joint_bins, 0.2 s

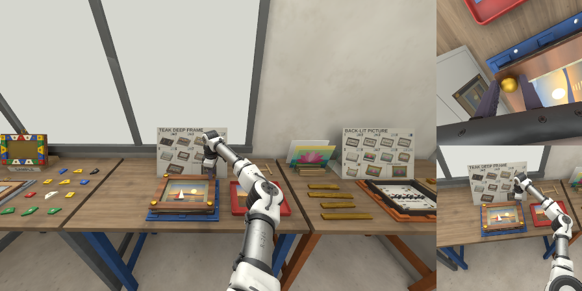R joints 27 83 -78 63 78 -97 138, 889 42 69, 0 0 -100, -97 23 0, 35. Torso joints 670. Base. Camera 260 1 624, 86 1 -51, 1 -100 0

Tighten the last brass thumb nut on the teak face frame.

130 133 121 130 136 132 43 80 127 128 128 128
